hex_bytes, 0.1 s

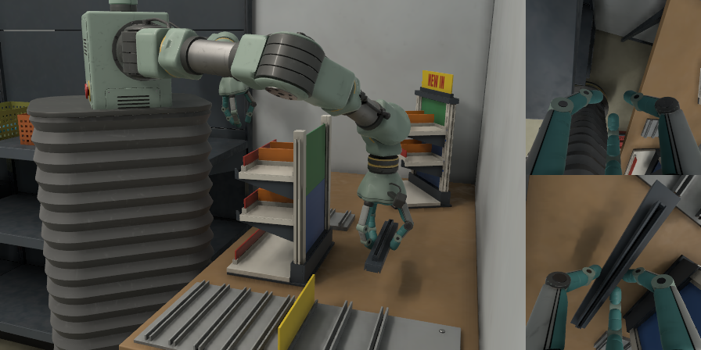R 238 412 1033, 1 100 0, -93 1 36, 31, tips 0 -28 147, 16 13 144, -16 13 144. L -74 277 1740, 18 98 6, 91 -19 36, 36, tips 0 26 147, 23 -13 146, -23 -13 146. Base. Camera 1260, 0 25 97, 100 0 0

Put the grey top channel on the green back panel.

8007FE77B800800800E408008008008008008008008008007FD81D77E800800800BE1800800800800800800800800800800800800
